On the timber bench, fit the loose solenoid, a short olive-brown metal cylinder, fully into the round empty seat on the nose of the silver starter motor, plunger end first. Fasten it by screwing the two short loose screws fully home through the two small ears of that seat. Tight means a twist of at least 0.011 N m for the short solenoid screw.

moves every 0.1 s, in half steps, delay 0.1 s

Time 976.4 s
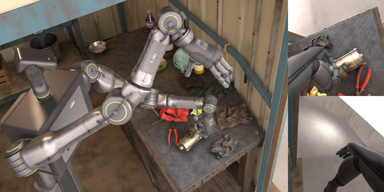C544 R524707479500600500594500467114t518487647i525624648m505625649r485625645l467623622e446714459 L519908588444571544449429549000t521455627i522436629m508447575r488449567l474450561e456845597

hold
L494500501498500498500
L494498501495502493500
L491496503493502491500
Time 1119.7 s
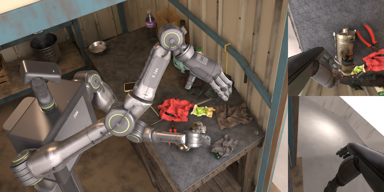C544 R524722479500600500594500467114t518487647i525624648m505625649r485625645l467623622e446729459 L526902583528518594487403522018t518469648i518419650m507448588r488452578l474453571e436878569

L481476517
L479492517
L488506510
L496516499
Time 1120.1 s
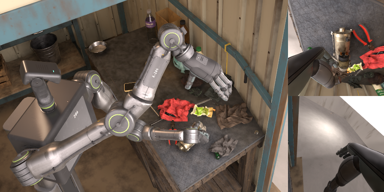C544 R523722479500600500594500467114t518487647i525624648m505625649r485625645l467623622e446729459 L523899585528518594487403522018t518469648i518419650m507448588r488452578l474453571e434879571

L505518493
L508518487i500499500
L506516489
L501518494i499494501
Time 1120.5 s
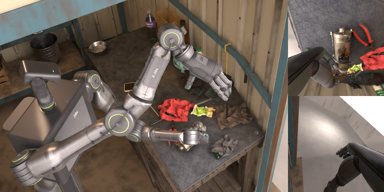C544 R523722479500600500594500467114t518487647i525624648m505625649r485625645l467623622e446729459 L524901584528518594487403522016t518469648i518424649m507448588r488452578l474453571e435878570

L494520501i499494501
L489520506i499495500
L486518510
L486514510i500499500
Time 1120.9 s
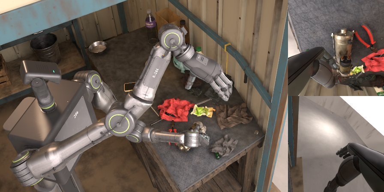C544 R524722479500600500594500467114t518487647i525624648m505625649r485625645l467623622e446729459 L524905584528518594487403522018t518469648i518418649m507448588r488452578l474453571e433879570

L493510503i500501500
L503504494i500502500
L513492484
L517478480
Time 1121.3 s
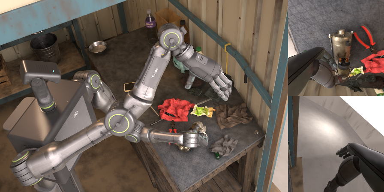C544 R523722479500600500594500467114t518487647i525624648m505625649r485625645l467623622e446729459 L523907585528518594487403522018t518469648i518418649m507448588r488452578l474453571e433879570

L513464482
L506454489
L496454501
L486462512
